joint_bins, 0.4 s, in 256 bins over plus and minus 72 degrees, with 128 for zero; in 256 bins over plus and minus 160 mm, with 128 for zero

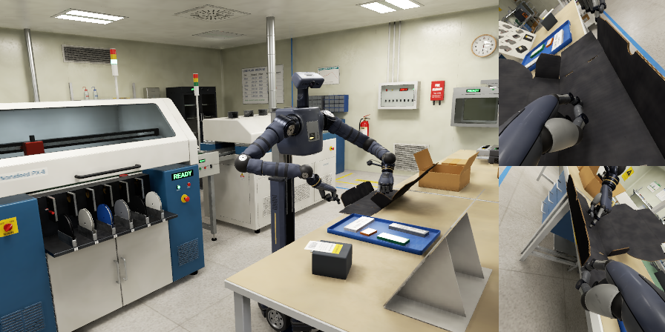R joints -21 60 -4 124 70 -45 -39, 371 -265 876, 17 2 -98, 51 86 10, 0, tips 33 78 94, 29 110 121, 5 40 64, -10 37 58, -22 37 54. L joints 51 37 -70 92 78 -54 -33, 503 83 862, -1 2 -100, -24 97 2, 0, tips 33 -78 94, 28 -110 121, 5 -40 64, -10 -37 59, -22 -37 55. Torso joints 762. Base. Camera 1245 -1836 1428, -65 73 -19, 75 66 -3

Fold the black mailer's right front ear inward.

147 116 112 125 116 122 128 0 128 128 128 128 128 128 128 128 128 128 128 128 128 128 128 128 128 128 128 128 128 128 0 128 128 128 128 128 128 128 128 128 128 128 128 128 128 128 128 128 128 128
